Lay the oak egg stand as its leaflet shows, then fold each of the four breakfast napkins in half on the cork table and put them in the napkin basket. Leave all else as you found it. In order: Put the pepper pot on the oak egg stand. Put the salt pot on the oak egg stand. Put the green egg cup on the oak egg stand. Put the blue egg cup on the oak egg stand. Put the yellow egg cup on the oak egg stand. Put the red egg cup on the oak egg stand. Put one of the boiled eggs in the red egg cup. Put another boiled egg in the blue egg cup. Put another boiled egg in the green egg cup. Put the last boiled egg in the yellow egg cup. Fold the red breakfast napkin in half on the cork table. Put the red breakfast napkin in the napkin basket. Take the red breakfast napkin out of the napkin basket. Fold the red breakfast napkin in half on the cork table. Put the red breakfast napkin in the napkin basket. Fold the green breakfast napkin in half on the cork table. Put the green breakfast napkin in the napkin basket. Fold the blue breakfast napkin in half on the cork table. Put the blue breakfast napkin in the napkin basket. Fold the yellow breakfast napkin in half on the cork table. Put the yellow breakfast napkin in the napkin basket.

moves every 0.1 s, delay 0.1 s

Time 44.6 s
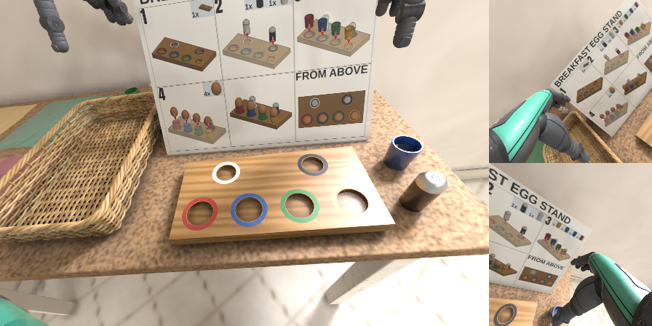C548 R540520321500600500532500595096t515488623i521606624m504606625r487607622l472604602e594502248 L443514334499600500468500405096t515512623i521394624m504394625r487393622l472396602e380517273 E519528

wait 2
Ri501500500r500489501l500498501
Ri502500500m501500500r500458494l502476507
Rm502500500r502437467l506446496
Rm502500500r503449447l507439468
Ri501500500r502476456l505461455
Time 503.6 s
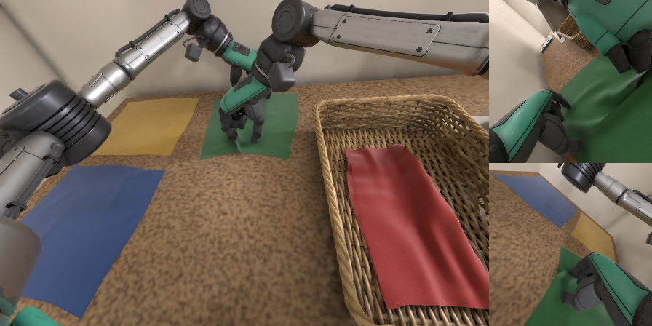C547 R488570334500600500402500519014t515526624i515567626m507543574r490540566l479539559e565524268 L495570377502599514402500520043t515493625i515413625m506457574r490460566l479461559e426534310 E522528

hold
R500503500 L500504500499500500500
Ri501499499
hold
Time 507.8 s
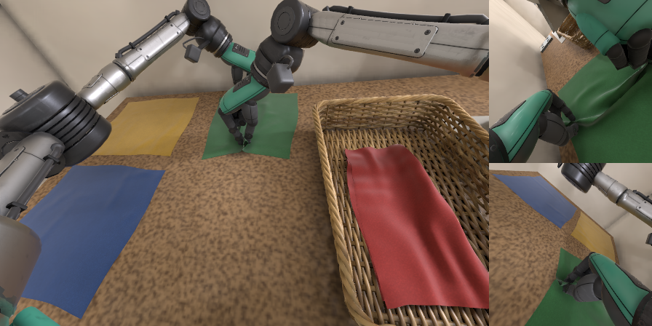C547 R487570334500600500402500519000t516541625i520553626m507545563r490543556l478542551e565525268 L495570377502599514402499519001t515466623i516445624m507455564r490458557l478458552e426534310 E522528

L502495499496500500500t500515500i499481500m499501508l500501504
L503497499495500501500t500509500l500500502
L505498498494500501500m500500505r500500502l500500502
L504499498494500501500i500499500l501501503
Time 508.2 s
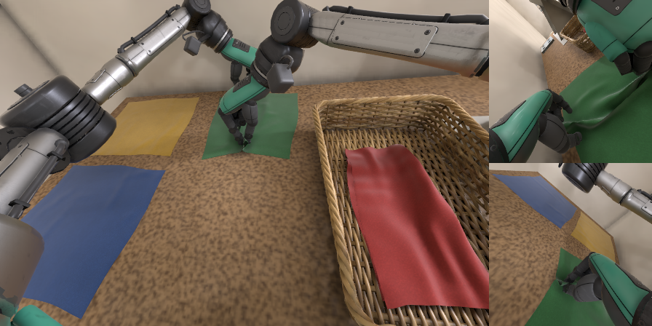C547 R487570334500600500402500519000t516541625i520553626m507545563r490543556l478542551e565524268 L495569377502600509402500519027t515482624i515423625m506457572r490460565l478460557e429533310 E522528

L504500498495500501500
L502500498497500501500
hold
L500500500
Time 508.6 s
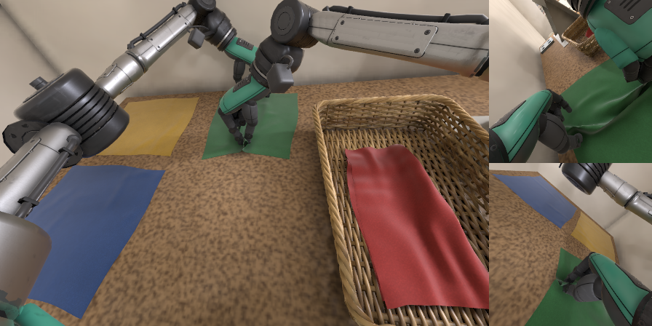C547 R487570334500600500402500519000t516541625i520553626m507545563r490543556l478542551e565524268 L497568376500600502402500519029t515484624i515422625m506457574r490460566l479461560e434532311 E522528

hold
L500501500
L500502500
L500503500
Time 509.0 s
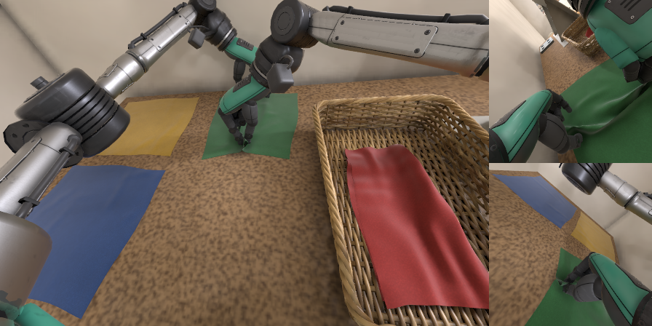C547 R487570334500600500402500519000t516541625i520553626m507545563r490543556l478542551e565524268 L497569376500600502402500519029t515484624i515422625m506457574r490460566l479461560e434532311 E522528

L500503499
L500502499
hold
hold
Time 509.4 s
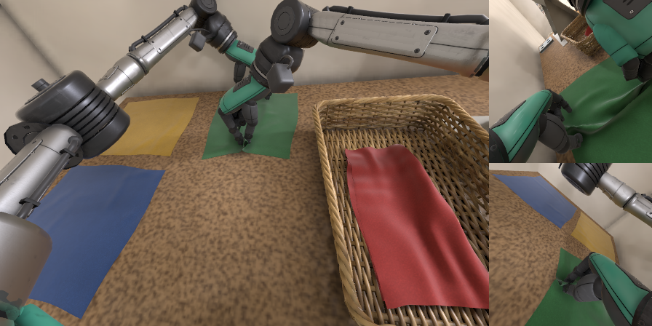C547 R487570334500600500402500519000t516541625i520553626m507545563r490543556l478542551e565525268 L497570376500600502402500519029t515484624i515422625m506457574r490460566l479461560e434533311 E522528

L500501500
L500503500
L500503500
L500502500
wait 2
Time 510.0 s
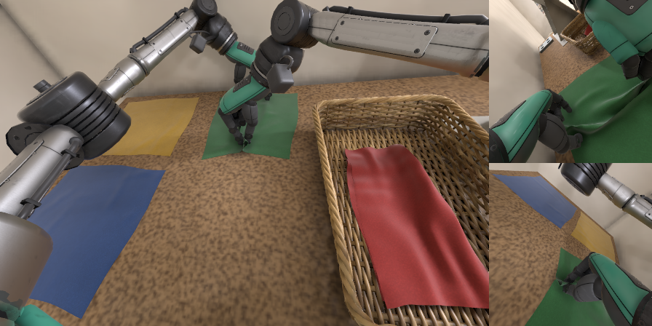C547 R487570334500600500402500519000t516541625i520553626m507545563r490543556l478542551e565525269 L497571376500600502402500519029t515484624i515422625m506457574r490460566l479461560e434533311 E522528

hold
Lt500495500i500504500
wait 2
Lt500495500i500505500
hold
Li500505500
Lt500496500i500505500
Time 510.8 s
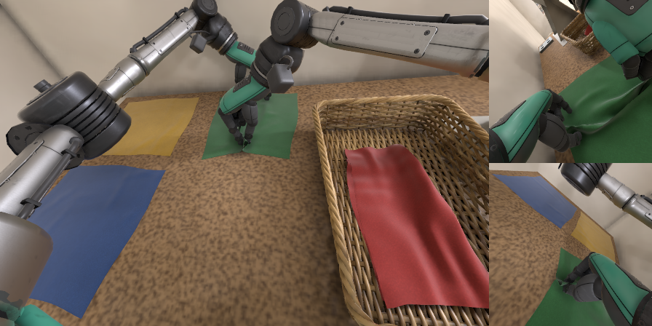C547 R487570334500600500402500519000t516541625i520553626m507545563r490543556l478542551e565525269 L497571376500600502402500520024t515480624i515424625m507457574r490460566l479461560e434533311 E522528

Lt500495500i500505500
Li500506500
Lt500495500i500507500
Lt500495500
Lt500495500i501508500
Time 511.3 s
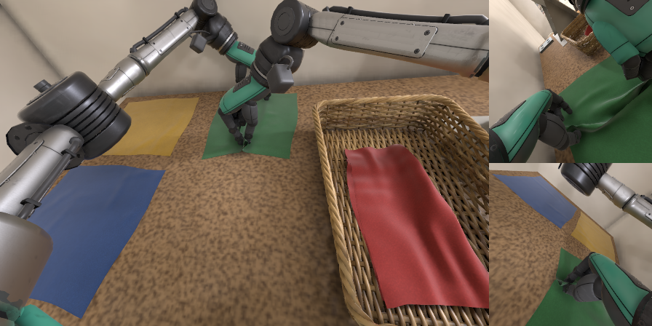C547 R487570334500600500402500519000t516541625i520553626m507545563r490543556l478542551e565525269 L497570376501600502402500520020t515477625i514426626m507457574r490460566l479461560e434533311 E522528

Lt500495500i501509499
Lt500495500i501510499
Lt500495500i501511499
Lt500495499
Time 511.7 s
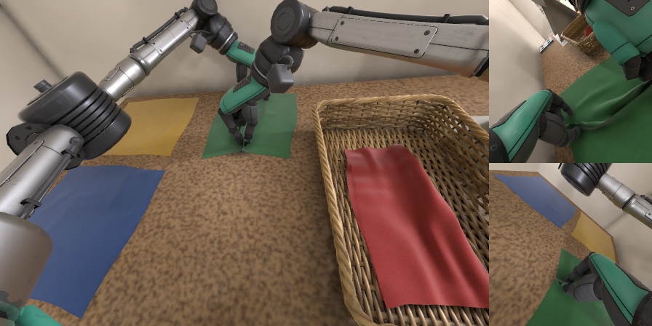C547 R487570334500600500402500519000t516541625i520553626m507545563r490543556l478542551e565525269 L497570376501600502402501520013t515471625i515429626m507457574r490460566l479461560e434533311 E522528

Lt500494499i501508499
L499503500i501509499
Lt500497500
Lt500497500i501509499
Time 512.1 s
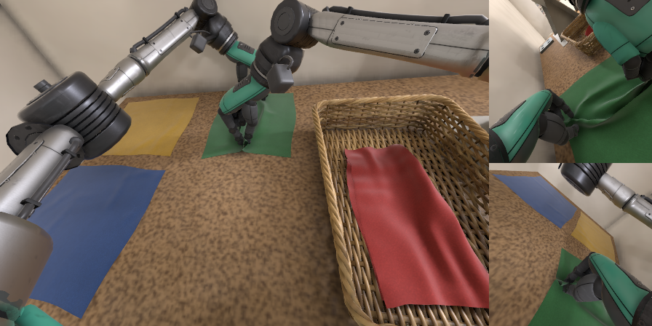C547 R487570334500600500402500519000t516541625i520553626m507545563r490543556l478542551e565525269 L497570376501600502402500520004t515466624i515435626m507457574r490460566l479461560e434533311 E522528

Li502510499
Lt500497500
Lt500497500i502511498
Lt499497500i501511498
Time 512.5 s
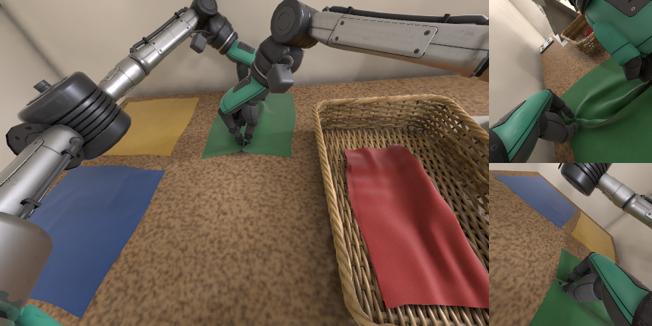C547 R487570334500600500402500519000t516541625i520553626m507545563r490543556l478542551e565525269 L497570376501600502402501519000t515463624i515438627m507457574r490460566l479461560e434533311 E522528

Lt499496500i500506498
Lt500496500
Lt500496500
Lt500495500
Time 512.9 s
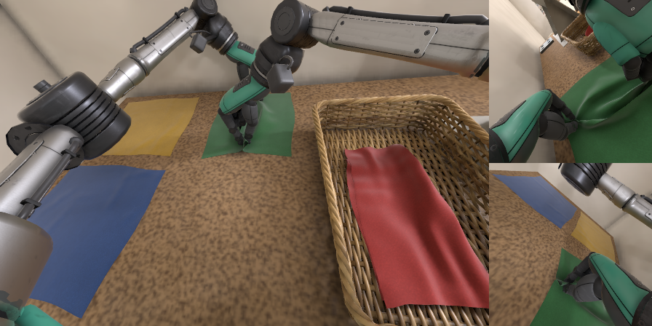C547 R487570334500600500402500519000t516541625i520553626m507545563r490543556l478542551e565525269 L497570376501600502402500520000t515459624i516442626m507457574r490460566l479461560e434533311 E522528

Li501503499
Lt500495500
Lt500497498i501507498
Lt501493497i502513497m500500498r500500498l500499498
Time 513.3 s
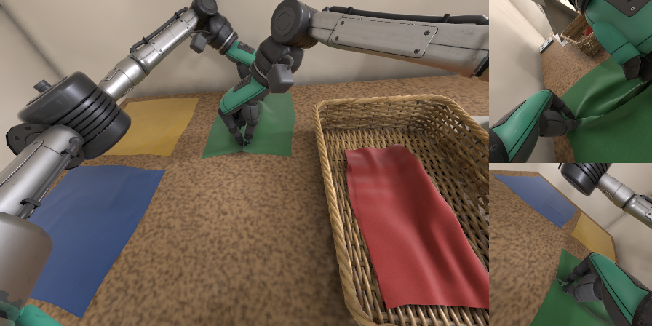C547 R487570334500600500402500519000t516541625i520553626m507545563r490543556l478542551e565525269 L497570376501600502402500519000t515456625i516441626m507457574r490460566l479461560e434533311 E522528

Lt501488495i503518495m500500497r500500497l501500497
Lm500500497l501500497
Lm500500497r500500497l501500497
Lm500500497r500500497
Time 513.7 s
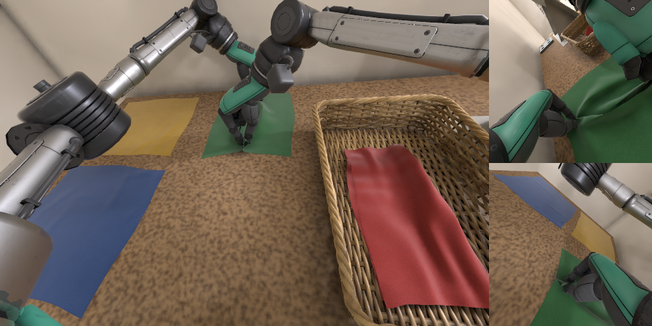C547 R487570334500600500402500519000t516541625i520553626m507545563r490543556l478542551e565525269 L497570376501600502402500519000t515456625i516443627m507457572r490460563l479461557e434533311 E522528

Lm500500497l500500498
Lm500500497r500500497l500500498
Lm500500497l500500498
Lm500500497r500499497l500499498
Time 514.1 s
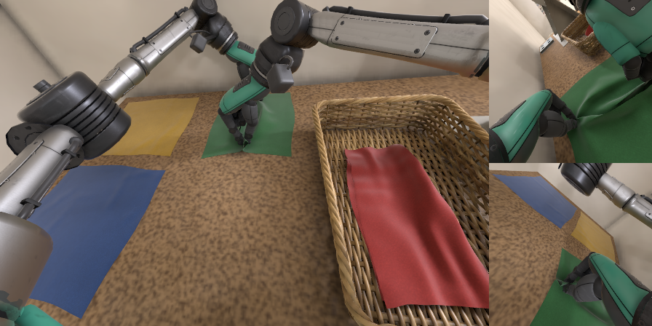C547 R487570334500600500402500519000t516541625i520553626m507545563r490543556l478542551e565525269 L497570376501600502402500519000t515456625i517443627m507457568r490460560l479461554e434533311 E522528

Lm500500497l500499498
hold
Lm500499498r499499499l500499499
hold
Lm500499499r500499499l500499499
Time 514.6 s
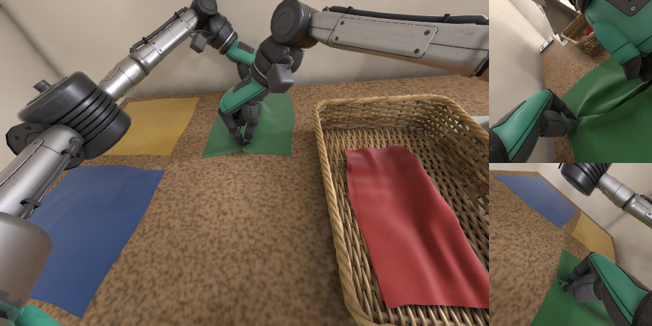C547 R487570334500600500402500519000t516541625i520553626m507545563r490543556l478542551e565525269 L497570376501600502402500519000t515456625i517443627m507456563r490459557l478459551e434533311 E522528

L498502500499500500500t501490497i502513495r500499500l500499500
L500499500499500499500t500503500i500502498m500499503r500500503l501501502
L501497500t500517500i499490499m500503506r500501508l501502506
L502496499500500498500t500519500i498486499m500501506l501502507
L502496499500500497500t500519499i499485500
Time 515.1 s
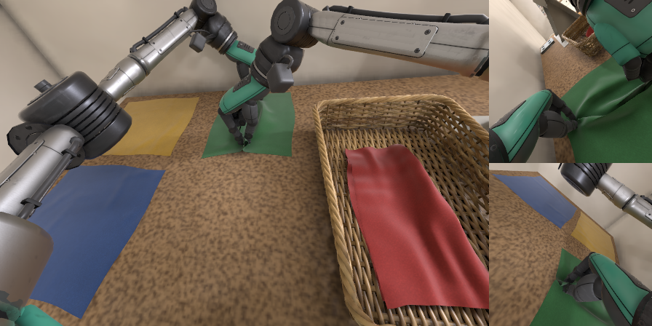C547 R487570334500600500402500519000t516541625i520553626m507545563r490543556l478542551e565524268 L498570376502600501402502519000t515460625i516442625m507456566r490459560l479460554e434533311 E522528

L500498500499500496500t500510500i499493500m500500502r500500502l500500503
L500499500499500497500t500504500m500500502r500500502
L500500500500500498500t500501500m500500505
L500501500m500500502
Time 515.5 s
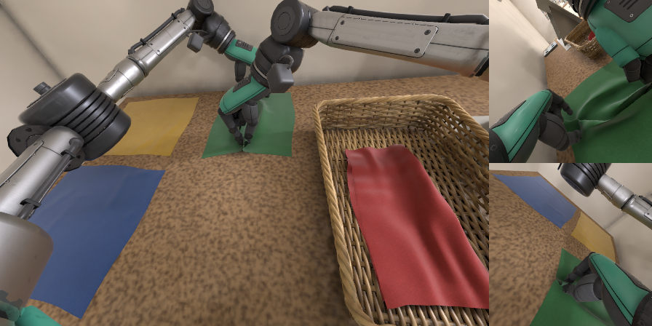C547 R487570334500600500402500519000t516541625i520553626m507545563r490543556l478542551e565524268 L498569376507600500402506519020t515478625i515428626m507457570r490460565l479461559e434534311 E522528

L500503500m500500502
L500504499m499500501
L500504499
L499503500
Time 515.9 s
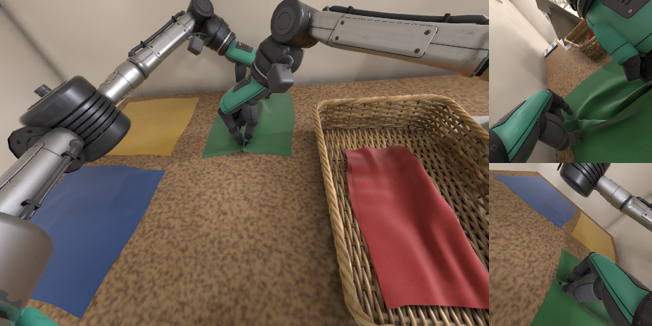C547 R487570334500600500402500519000t516541625i520553626m507545563r490543556l478542551e565525268 L498570375507600500402507519020t515478624i515428626m507457573r490460566l479461559e433534311 E522528

hold
L500503500
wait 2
Lt500496500i500506500
hold
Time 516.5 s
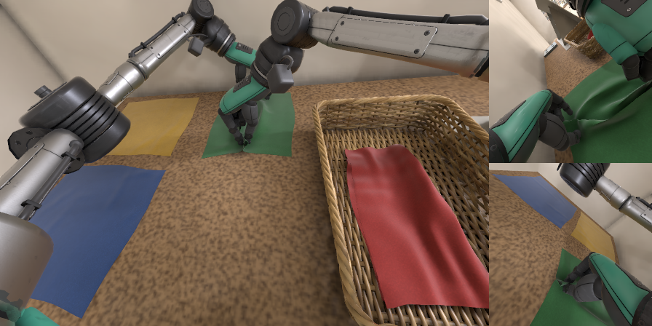C547 R487570334500600500402500519000t516541625i520553626m507545563r490543556l478542551e565525269 L498570376507600501402507519019t515477624i515429626m506457574r490460566l479461559e433535311 E522528

Lt500496500i500506500
Lt500495500i500506500
Li500506500
Lt500495500i500507500
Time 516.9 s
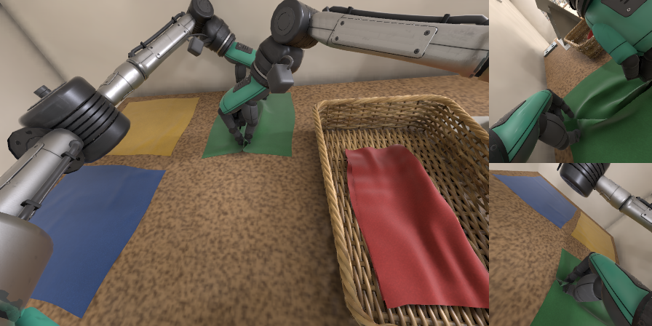C547 R487570334500600500402500519000t516541625i520553626m507545563r490543556l478542551e565525269 L498570376507600501402507519014t515476625i515436626m506457574r490460566l479461559e433535311 E522528

Lt501494500i501507500
Lt500493500i501507500
Lt500492499i501507499
Lt500490499i501507499
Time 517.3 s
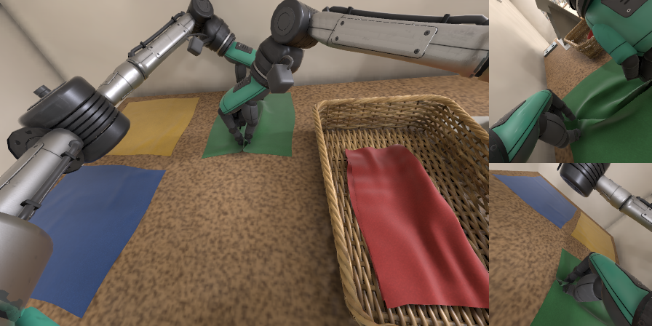C547 R487570334500600500402500519000t516541625i520553626m507545563r490543556l478542551e565525269 L498570376507600501402507519009t515475625i516444626m506457574r490460566l479461559e433535311 E522528

Lt500490499
Li500504499
Lt500489499i500504499
Lt500489499
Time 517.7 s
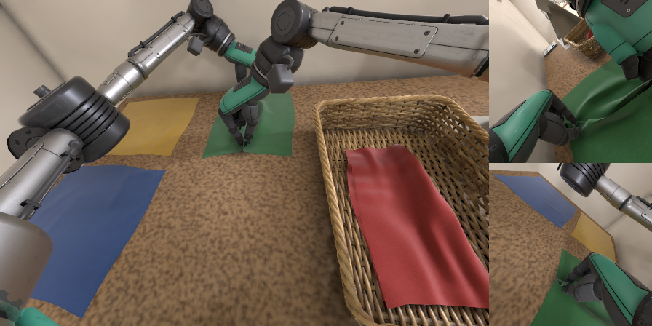C547 R487570334500600500402500519000t516541625i520553626m507545563r490543556l478542551e565525269 L498570376507600501402507519003t515472626i517451625m506457574r490460566l479461559e433535311 E522528

Lt500488498
L502504500t500488499
Lt500488499i500501500
Lt500488499
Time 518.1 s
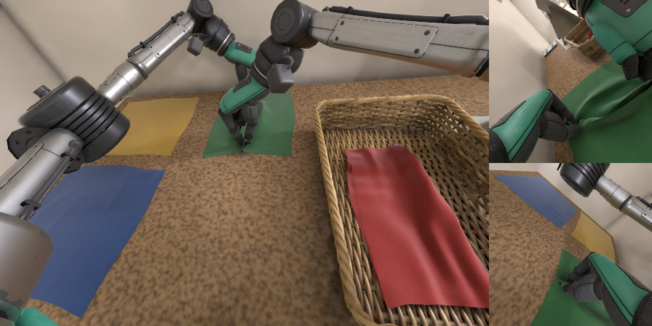C547 R487570334500600500402500519000t516541625i520553626m507545563r490543556l478542551e565525269 L498570376507600501402507519000t514467626i517452625m506457574r490460566l479461559e433535311 E522528

Lt501487498i500501500
Lt501485496i501506498r500500499
Lt502479494i502511496m501500497r500500497l500500498
Lt502477493i503514494
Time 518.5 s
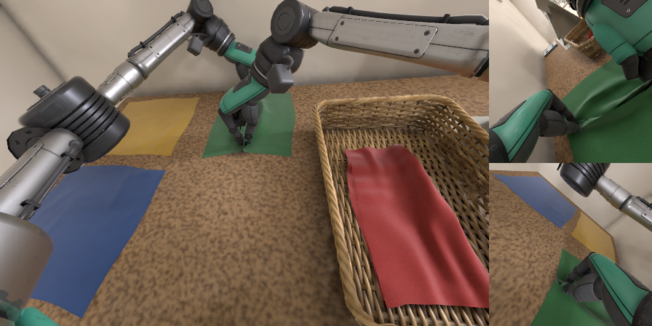C547 R487570334500600500402500519000t516541625i520553626m507545563r490543556l478542551e565525269 L498570376507600501402507519000t514465627i517451625m506457574r490459566l479461559e433535311 E522528

Lm500500497r500500497l501500497
Lm500500497r500500497
Lm500500497r500500497l501499498
Lm500500497r500500497l500500498
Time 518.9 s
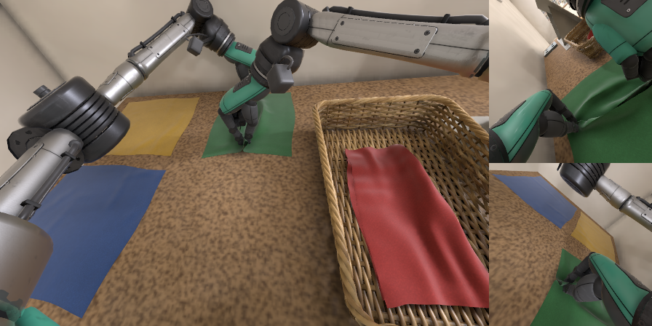C547 R487570334500600500402500519000t516541625i520553626m507545563r490543556l478542551e565525269 L498570376507600501402507519000t514464627i517451625m506457570r490460562l479461556e433535311 E522528

Lm500500497r500500497l500500498
Lm500500497l500500498
Lm500500497r500499497l500499498
Lm500500497l500499498
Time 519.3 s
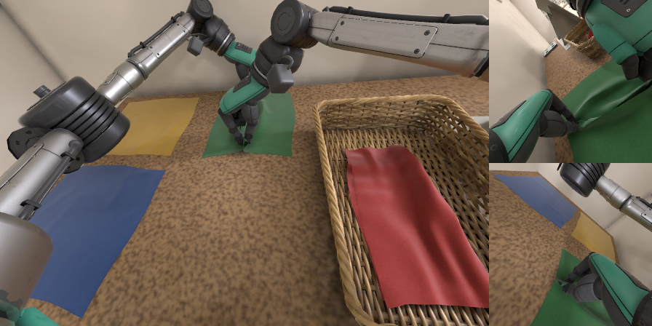C547 R487570334500600500402500519000t516541625i520553626m507545563r490543556l478542551e565525269 L498570376507600501402507519000t514464627i517451625m506457566r490460559l479460554e433535311 E522528

Lm500499498l500499498
R501499501 L502502500r499499499
R501496501 L502499500m500499499l500499499
R500492500 L501495500500500501500m500499499r499499499
R500489499 L499489499501500502500r500498499
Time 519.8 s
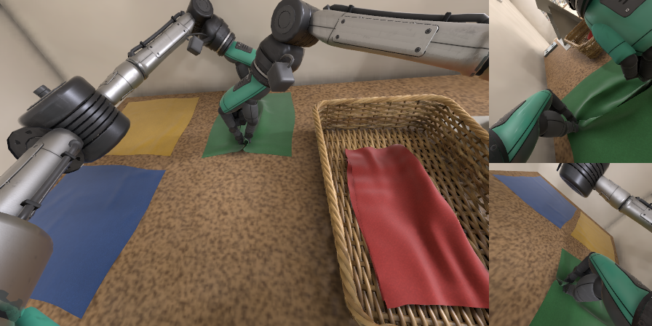C547 R487569334500600500402500519000t516541625i520553626m507545563r490543556l478542551e565524268 L498570376507600501402507519000t514464627i517450625m506456563r490458557l478459551e433534311 E522528

R500486499 L498485499501500502500
R500483499 L498482499501500502500
R499482499 L499482499501500502500
R499482499 L499482499501500502500
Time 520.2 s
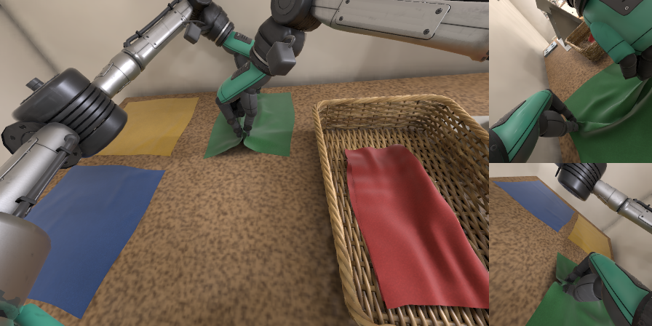C547 R487563334500600500402500519000t516541625i520553626m507545563r490543556l478542551e565522268 L497564376504600502402504519000t514463626i517450625m506455563r490457556l478458551e433531311 E522528

R499482499 L499481499502500501500
R499482499e498489499 L498481498e497489499
R499482499 L498481498502500500500
R499483498 L498482498
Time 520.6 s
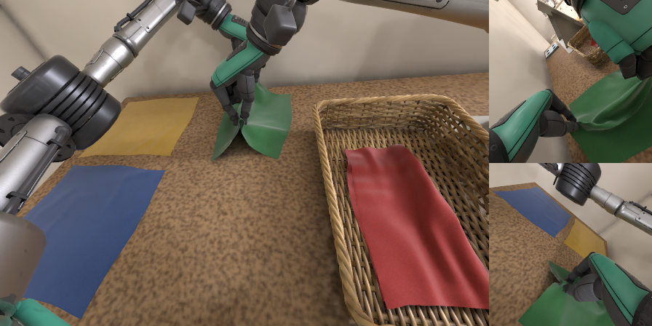C547 R487555334500600500402500519000t516541625i520553626m507545563r490543556l478542551e563518268 L497556375502600504402501519000t513462626i517450625m506455563r490457556l478458551e433527311 E522528

R499483498 L498482499501500500500
R499483499 L498482499501500501500
R499483499 L498483499502500501500
R499485498 L498485498
